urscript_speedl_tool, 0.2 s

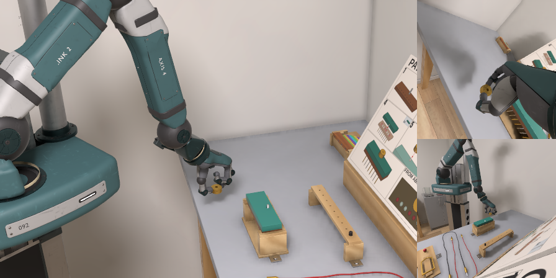R -28 783 1293, 0 100 0, 80 0 60, 11, tips 18 28 107, 18 64 108, 6 44 65. Base. Camera 837, -3 44 90, 100 6 0

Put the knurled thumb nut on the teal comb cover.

speedl(in_tool([-0.069, 0.009, -0.164, -0.01, -0.01, 0.18]), a=5)
rq_move(255)
set_thumb([0.000, 0.000, 0.000])
set_index([0.000, 0.000, 0.000])
set_middle([0.000, 0.000, -0.010])
set_base([0.000, 0.000, 0.00])
